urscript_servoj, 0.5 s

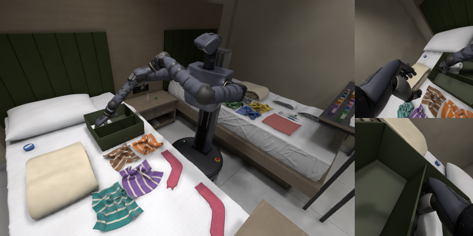R joints 55 67 -82 73 57 -28 39, 579 -517 605, 3 -1 -100, 98 -22 3, 9, tips 15 33 125, 21 57 126, 4 57 126, -13 61 121, -28 59 110. L joints 101 -7 -69 90 58 -79 55, 456 -237 1032, 19 -17 -97, -72 65 -25, 43, tips 15 -18 124, 21 -75 126, 4 -76 125, -13 -76 122, -27 -78 110. Torso joints 520. Base. Camera 1055 478 1437, -68 -47 -56, -60 79 7
servoj([0.9574, 1.1704, -1.4244, 1.2817, 1.0032, -0.4951, 0.6753]) # right
rq_move(231) # right
set_thumb([0.015, 0.033, 0.125]) # right
set_index([0.021, 0.057, 0.126]) # right
set_middle([0.004, 0.057, 0.126]) # right
set_ring([-0.013, 0.061, 0.121]) # right
set_little([-0.028, 0.059, 0.110]) # right
servoj([1.7591, -0.1213, -1.2089, 1.5635, 1.0210, -1.3793, 0.9573]) # left
rq_move(142) # left
set_thumb([0.015, -0.018, 0.124]) # left
set_index([0.021, -0.075, 0.126]) # left
set_middle([0.004, -0.076, 0.125]) # left
set_ring([-0.013, -0.076, 0.122]) # left
set_little([-0.027, -0.078, 0.110]) # left
set_torso([0.520])
set_base([0.000, 0.000, 0.0000])

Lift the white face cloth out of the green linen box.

servoj([0.9568, 1.1690, -1.4250, 1.2789, 1.0062, -0.4940, 0.6734]) # right
rq_move(255) # right
set_thumb([0.015, 0.040, 0.124]) # right
set_index([0.021, 0.048, 0.125]) # right
set_middle([0.004, 0.049, 0.125]) # right
set_ring([-0.013, 0.050, 0.122]) # right
set_little([-0.028, 0.049, 0.109]) # right
servoj([1.7591, -0.1219, -1.2090, 1.5621, 1.0211, -1.3789, 0.9565]) # left
set_little([-0.028, -0.077, 0.109]) # left
set_base([0.000, 0.000, -0.0001])
